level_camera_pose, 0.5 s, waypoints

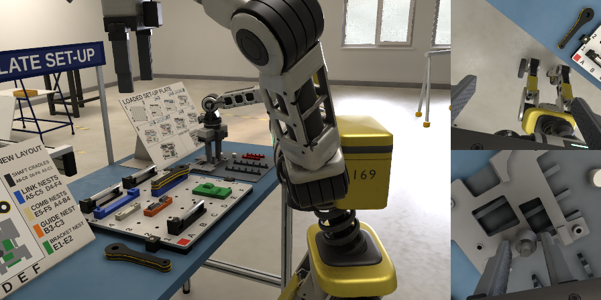R -62 506 1446, 0 100 0, 70 0 71, 35. L -143 90 649, 0 100 0, 6 0 100, 110. Base. Camera 1403, -1 31 95, 100 4 0
R484627611500600500570500571035 L464522412500600500506500600110 B500500500

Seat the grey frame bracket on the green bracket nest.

R485625611500600500570500571013
